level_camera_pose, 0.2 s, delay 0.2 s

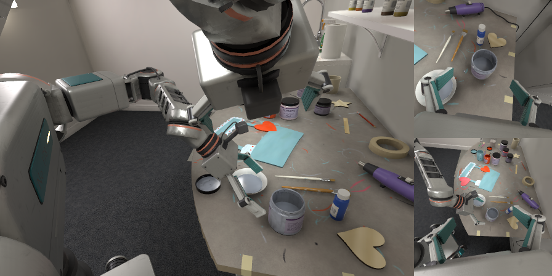R 65 158 315, 18 73 66, 98 -20 -4, 144. L 103 427 416, 66 74 -11, -17 0 -99, 144. Camera 546, -5 52 85, 100 9 0
R516540329518573566598480496144 L526607354566574489483500401144

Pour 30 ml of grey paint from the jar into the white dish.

done
